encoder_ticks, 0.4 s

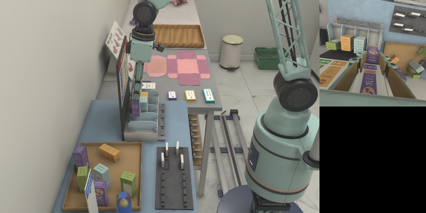R joints 5 18 120 3 35 -7, 663 -50 230, 14 1 -99, 0 100 1, 44. Torso joints 63. Camera 556 1067 914, 1 -83 -56, -100 -1 0
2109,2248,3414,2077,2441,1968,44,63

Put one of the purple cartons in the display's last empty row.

2104,2255,3418,2059,2430,1986,41,63
